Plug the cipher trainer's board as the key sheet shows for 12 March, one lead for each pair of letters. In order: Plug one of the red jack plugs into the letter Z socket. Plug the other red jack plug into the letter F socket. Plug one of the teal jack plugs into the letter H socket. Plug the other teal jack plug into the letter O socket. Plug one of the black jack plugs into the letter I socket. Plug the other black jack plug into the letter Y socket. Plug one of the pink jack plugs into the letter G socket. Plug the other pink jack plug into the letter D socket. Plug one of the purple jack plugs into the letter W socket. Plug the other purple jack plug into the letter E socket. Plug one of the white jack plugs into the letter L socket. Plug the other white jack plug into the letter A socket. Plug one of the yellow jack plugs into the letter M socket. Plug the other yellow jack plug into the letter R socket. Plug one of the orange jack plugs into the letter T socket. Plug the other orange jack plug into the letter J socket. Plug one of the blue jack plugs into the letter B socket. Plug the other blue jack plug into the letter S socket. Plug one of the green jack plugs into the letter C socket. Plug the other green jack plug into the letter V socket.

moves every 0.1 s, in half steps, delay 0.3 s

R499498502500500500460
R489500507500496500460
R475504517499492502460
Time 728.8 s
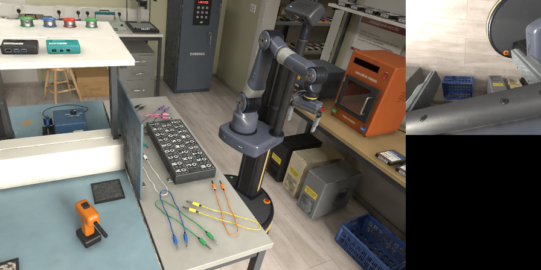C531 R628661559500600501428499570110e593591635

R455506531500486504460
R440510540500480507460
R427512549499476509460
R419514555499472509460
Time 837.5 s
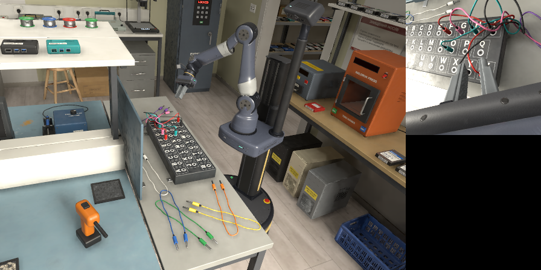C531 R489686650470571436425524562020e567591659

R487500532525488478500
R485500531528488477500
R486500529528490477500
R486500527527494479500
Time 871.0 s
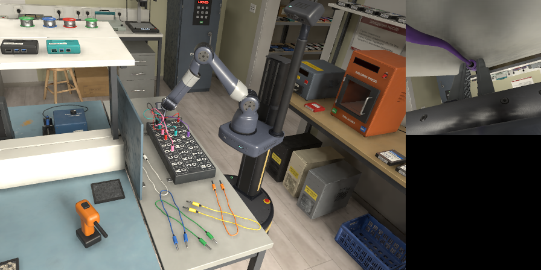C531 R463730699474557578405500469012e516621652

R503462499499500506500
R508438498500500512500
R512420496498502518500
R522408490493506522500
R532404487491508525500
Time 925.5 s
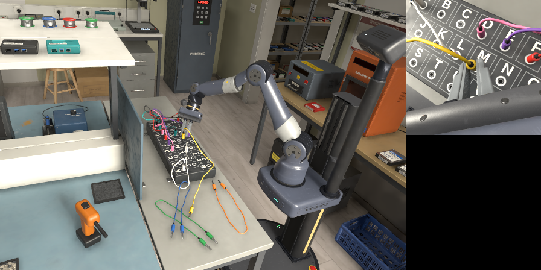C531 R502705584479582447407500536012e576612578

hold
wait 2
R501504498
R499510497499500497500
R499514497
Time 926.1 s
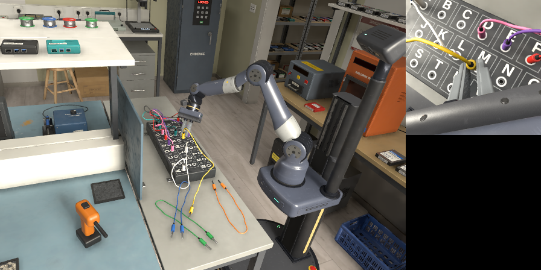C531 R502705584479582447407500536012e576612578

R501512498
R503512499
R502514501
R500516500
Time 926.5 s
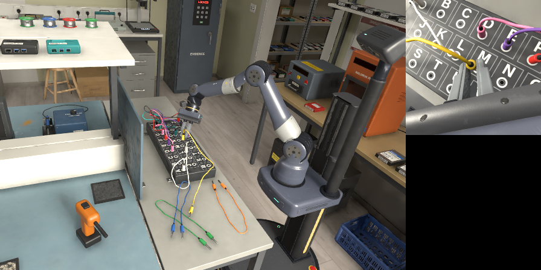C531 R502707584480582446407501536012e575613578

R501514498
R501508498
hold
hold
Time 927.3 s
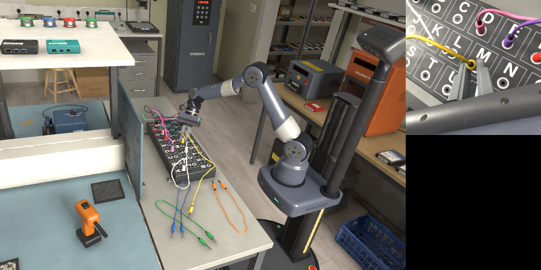C531 R502712584480582446407501536012e574615579

R501524498
R501526498
R501522498
R501518498
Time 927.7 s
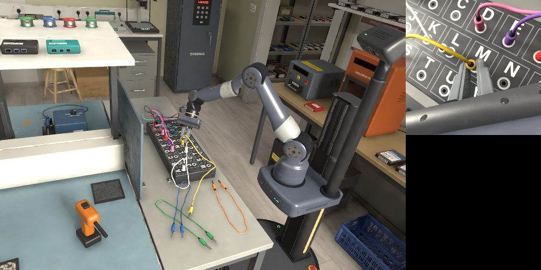C531 R502715584480582446407501536012e572616580

hold
R499516497
R499510497
R499502497
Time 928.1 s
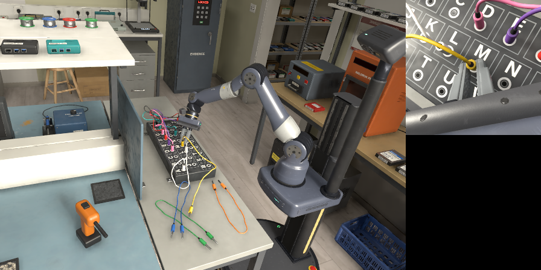C531 R502717584479581446407501536012e572617581

R501498498
R501494498
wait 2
R500494500499500502515
hold
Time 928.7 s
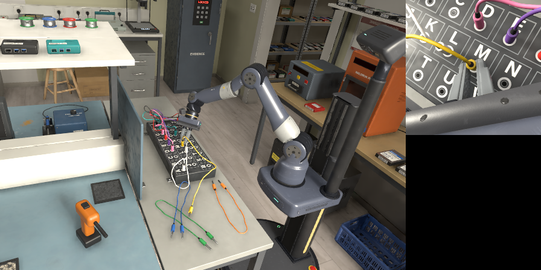C531 R502717584480582446407501536012e572617580

hold
hold
R504494505
R508480517
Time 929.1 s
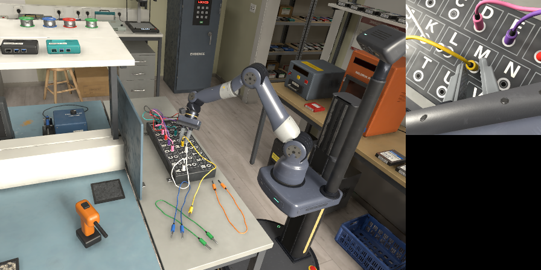C531 R502716584480582446407500536026e572617580

R513462529
R516444538
R517428544500500500503
R519416549
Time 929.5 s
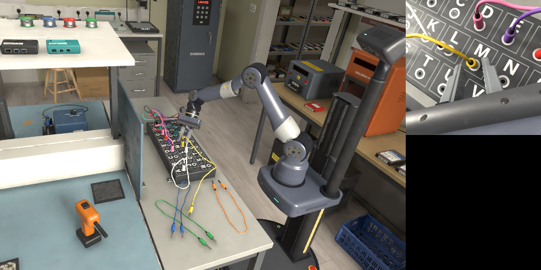C531 R503714585479582446407501536027e573616581

R516422531496506502500
R510442499489516510500
R506464475484522514500
R504480467482526514500
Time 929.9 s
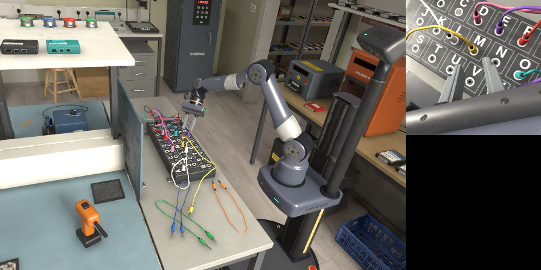C531 R506699595479582446407501537030e579612582

R505488465480528513500
R507490466479530511500
R506492468479530508500
R505494465479530508500
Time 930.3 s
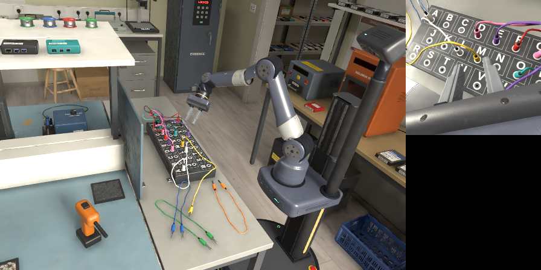C531 R507690592464574443414497550030e587606579

R503494464480532506500
R504494463481532504500
R506494464482530503500
R505496461482532503500
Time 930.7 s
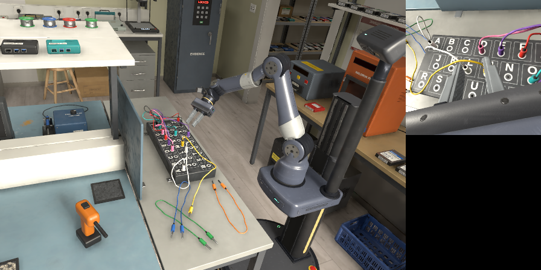C531 R508689585446561443428501569030e593601576

R504496460483534501500
R505496458484532499500
R508496458484532499500
R507498455485532498500
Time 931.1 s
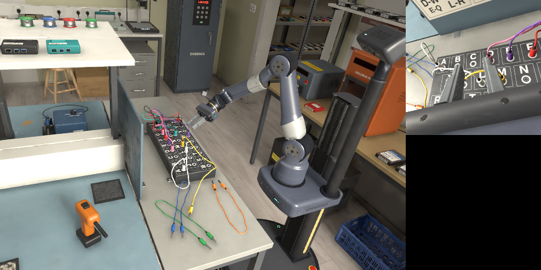C531 R509688577431552450446510584030e598597570

R507498450484534495500
R507498448484534495500
R508498446483532494500
R507498443482530491500
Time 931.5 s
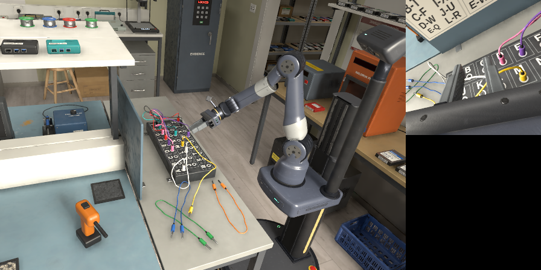C531 R510687567420547463469520593030e603594562

R507498443481530488500
R508498441480528487500
R508498441478526486500
R509498444478526486500
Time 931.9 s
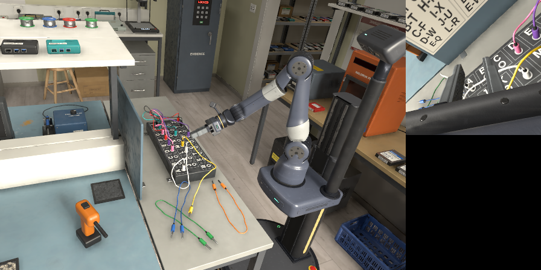C531 R511687555415548477494533594030e609591553

R508498446477524484500
R508500449476522482500
R507500450474520481500
R507502450474518481500
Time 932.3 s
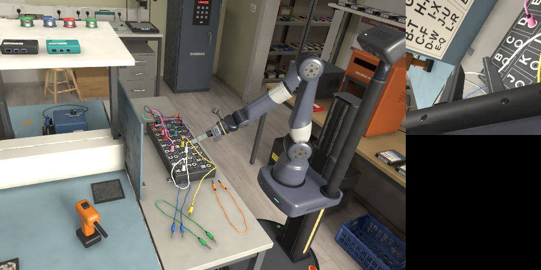C531 R513687543416553487517547587030e615590547

R505502454474518481500
R506502457473518479500
R505502458473516479500
R505504458473514479500
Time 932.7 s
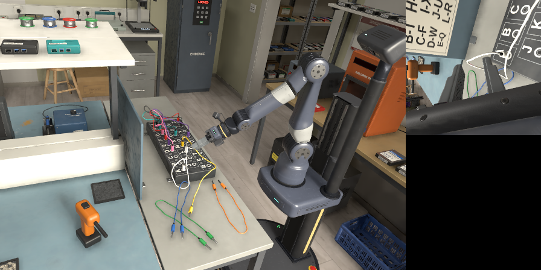C531 R514687532422562489537558572030e618590545

R506504459473514479500
R505506461474514477500
R505506465474514477500
R505508465473512476500
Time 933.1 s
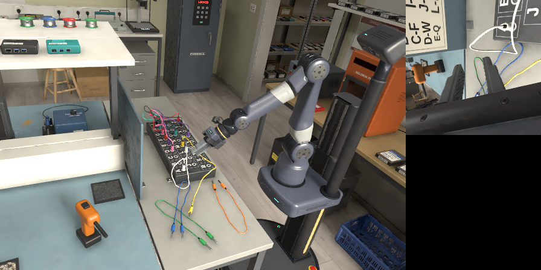C531 R515688523431571485554564554030e617590544

R505510465473512476500
R506510468474512477500
R505512470474512477500
R505514470473510476500
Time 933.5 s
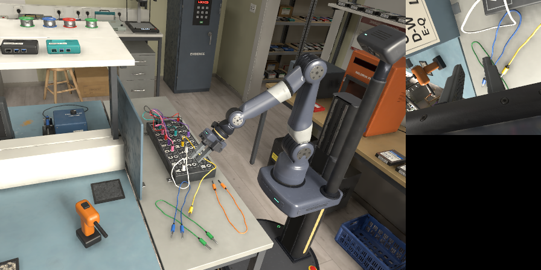C531 R516689515442578477570562534030e614590543

R504516472474510474500
R504520472475510475500
R504524472475510475500
R502526473476510474500
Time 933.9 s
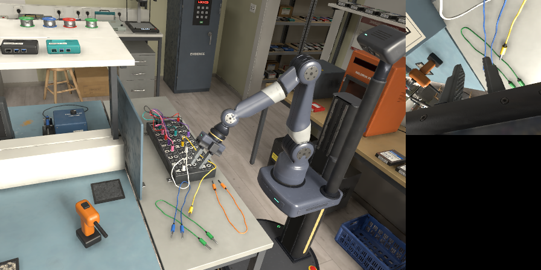C531 R517692508452581467581555518030e609591542

R504530474476510474500
R504536474476510474500
R505544477477508472500
R504554479479508470500
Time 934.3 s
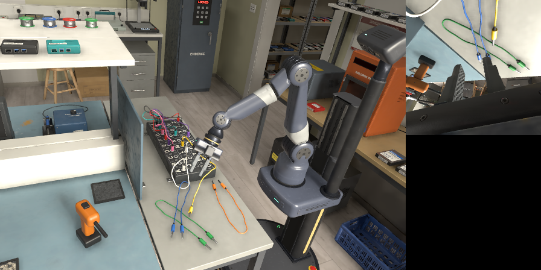C531 R517697501466582453592539500030e600594541

R502562482482508472500
R502568485488506474500
R503564492492504479500
R502548497497502486500
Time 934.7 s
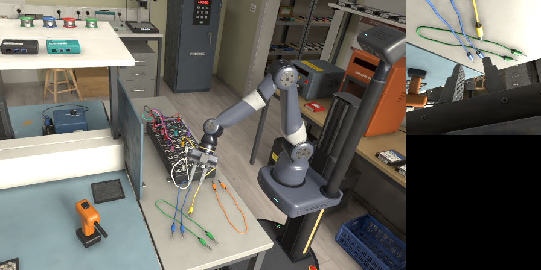C531 R518707496479578441598517488030e588599540

R503528499
R502512501
hold
R502498501500502500500
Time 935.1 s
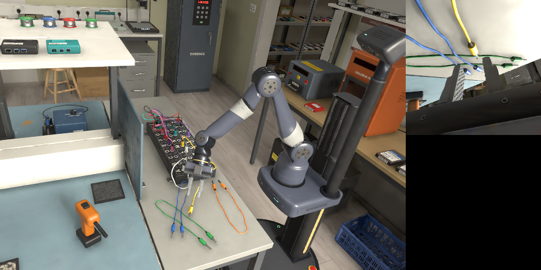C531 R518720493489576436599500484030e575607538

R500498500
hold
R500506496500498500500
R499520483
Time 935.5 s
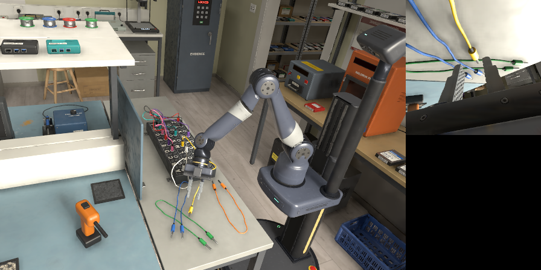C531 R518722493489577437599500483030e574608538

R498530473500498500500
R498532473500498500500
R499528478
R500520488
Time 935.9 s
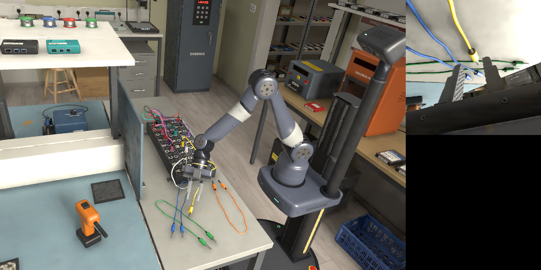C531 R518724491490577437599500484030e572609537

R500512496
R501506498
hold
R502500501500500500470
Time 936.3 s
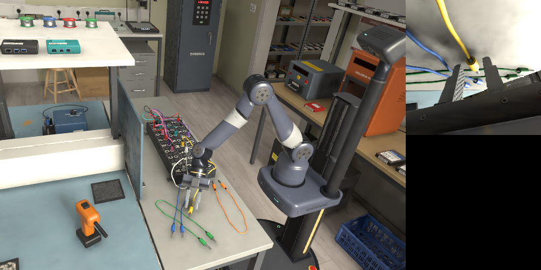C531 R517730487490577437599500485030e568614533

hold
hold
hold
hold
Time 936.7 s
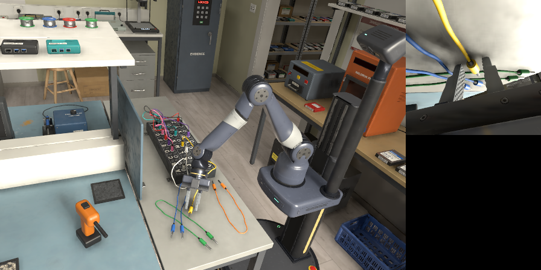C531 R517731486490577437599500485024e567614533

R500500500
R500498500
R500482500501500503500
R502462501499500506500
R505438503498498511500
R507420504497498512500
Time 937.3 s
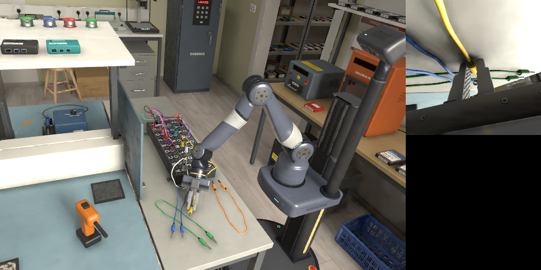C531 R517731486490577437599500485013e567614533

R514406508500496512500
R519400514503494511500
R530402523509490508500
R538410533516488505500
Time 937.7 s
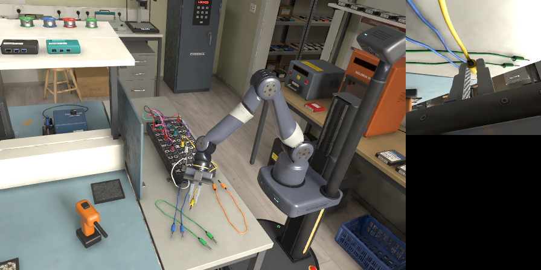C531 R518719487486575436599506486013e576607535

R543430545524490499500
R544454554532492494500
R538476557536494492500
R531490560537498490500
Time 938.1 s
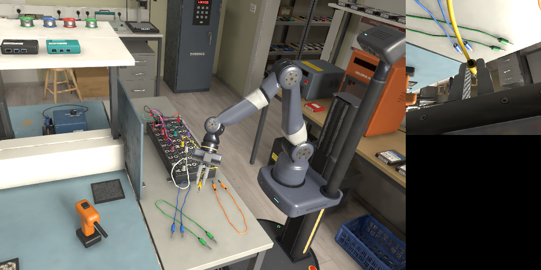C531 R524698491485579440599514493013e595596540

R525498558537500490500
R521500558537502490500
R517502556537504490500
R513502555538504493500
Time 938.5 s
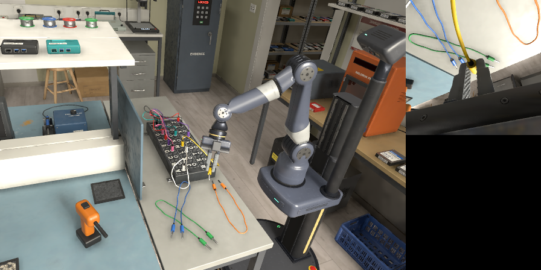C531 R532691503492592461600509500013e607592542

R509502553536506494500
R507502554537506497500
R503502552537506497500
R502504550537506497500
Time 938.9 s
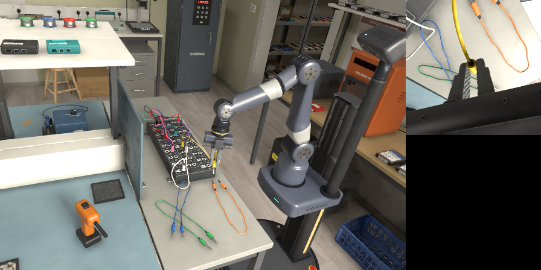C531 R537691515498599487600502499013e609591542

R499504547536508499500
R499504547538508500500
R498506546538506500500
R494508543538504500500
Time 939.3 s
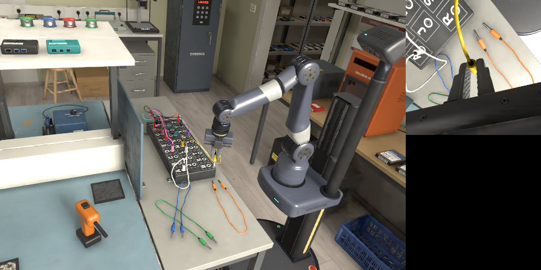C531 R538692526501599514600499494013e607592540

R494510541535504501500
R495514539535504501500
R493518538538502500500
R492522535539502498500
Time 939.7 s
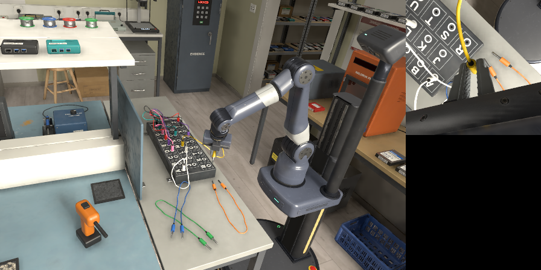C531 R537693536503591542599501490013e602594537

R494528529533500497500
R495532523526498495500
R498532515520500494500
R497530508513500494500
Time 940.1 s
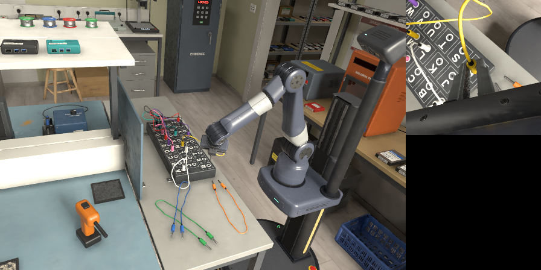C531 R536697544505576565599503488013e592598531

R500518504
hold
hold
hold
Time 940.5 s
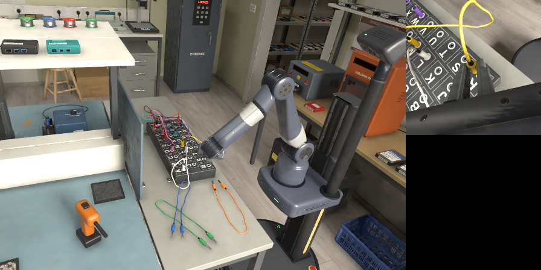C531 R535703548508565575599501489013e583604526

R502500501
hold
hold
R501500503
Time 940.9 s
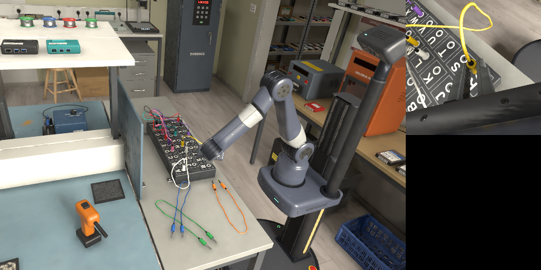C531 R535705548508564576599500489013e582604526

hold
hold
R502500501
hold
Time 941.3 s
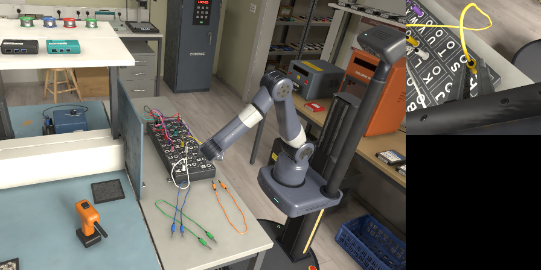C531 R535705548508564576599500489013e582604526

R502502501501500498500
R502506504502500497500
R502508504502500497500
R501508503
R499510502
R501512503
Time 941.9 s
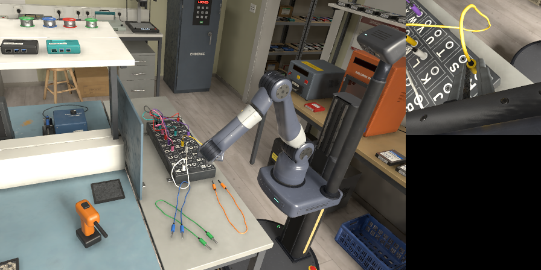C531 R535706548509563577599499489013e581605526

R502514501
R502516501
R502512501
hold
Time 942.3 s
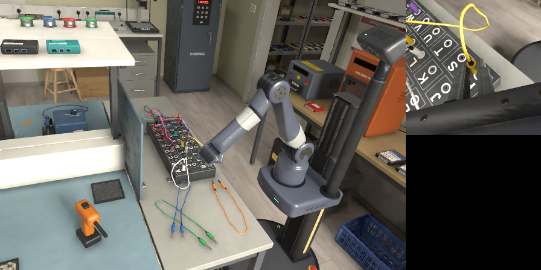C531 R535708549510563577599498489013e580606525

hold
hold
R502510501
R502520501
R502524501
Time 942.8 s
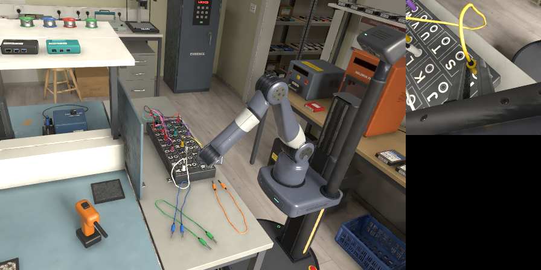C531 R535711548509563577599499489013e578607524

R502524501
R502526501
R501528503
R501524503
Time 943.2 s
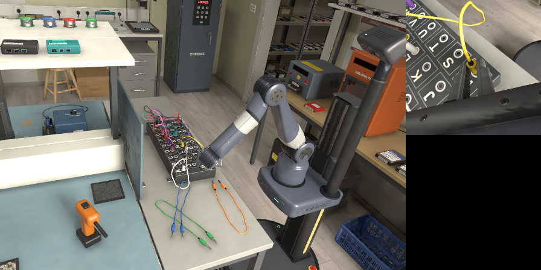C531 R535713548509562578599499489013e577609523

R501518503
hold
hold
R501510503
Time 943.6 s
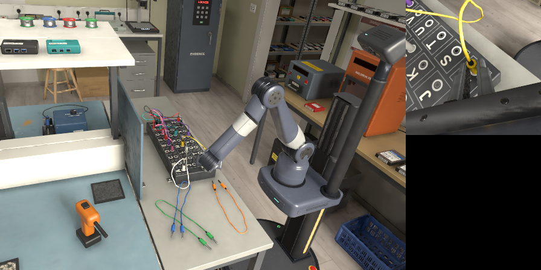C531 R535716548509562578599499489013e575611522

R501504503
R501498503
R502496501
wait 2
R502496501500500500515
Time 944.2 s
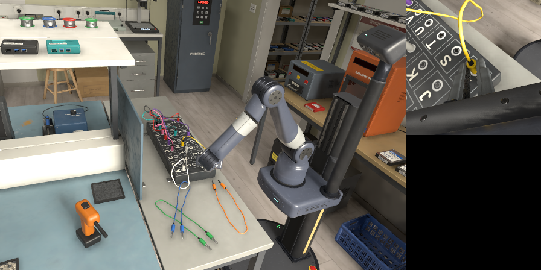C531 R535716549510563577599498489013e575610523

hold
hold
hold
R501492494
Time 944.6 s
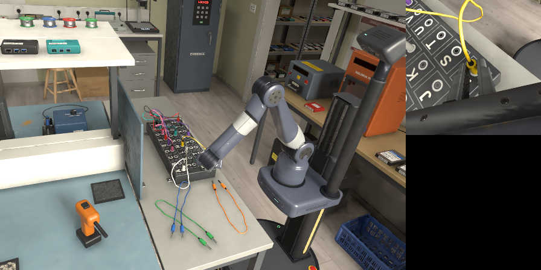C531 R535715549509563577599498489019e576610523

R499480483
R497462470
R497444460
R496428453
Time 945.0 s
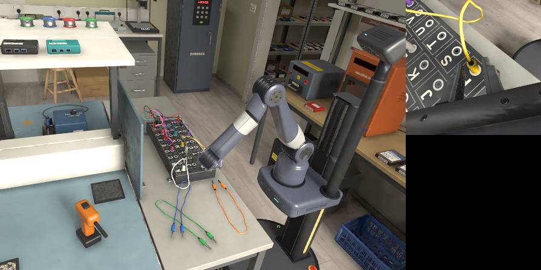C531 R535714547510563577599498489028e576609523

R497418451
R501422461499494497500
R505438477496482491500
R510460492495474485500
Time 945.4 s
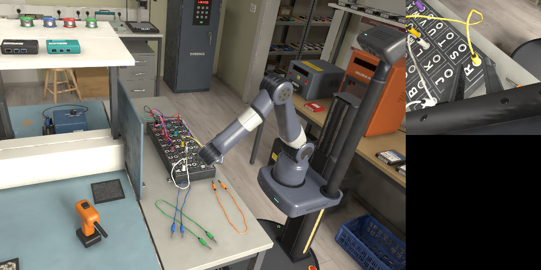C531 R534701538509563577599498489028e582606522

R511476497497470482500
R511488497498468480500
R511492497499470478500
R513492498501470479500
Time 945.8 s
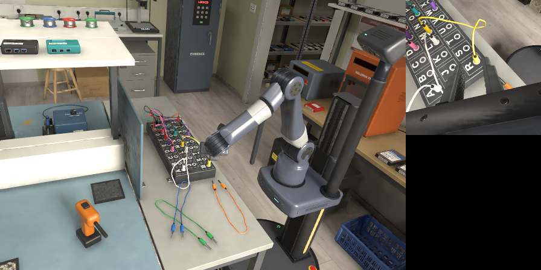C531 R535689533503565576599490504028e590601523

R511494497501470479500
R512496496501470479500
R511496497504470479500
R511496497504470479500
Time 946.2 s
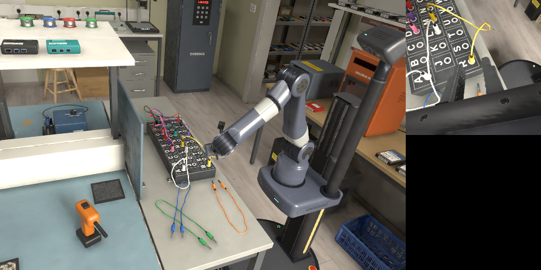C531 R537687532496565576593475527028e596598525

R509496496504470479500
R511498497504470479500
R511498497504470479500
R511498497504470479500
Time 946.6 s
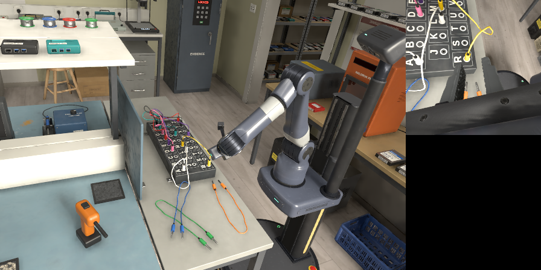C531 R539687531489565575579460546028e600596526

R511498497507470478500
R511498497507470478500
R509498496505470480500
R510498499507470481500
